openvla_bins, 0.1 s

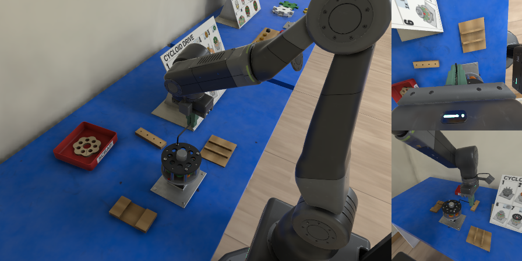R -11 -26 858, -2 62 79, 83 45 -33, 3. Base. Camera 736, 9 -72 -69

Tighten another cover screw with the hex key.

128 128 128 128 129 129 1 128 128 128
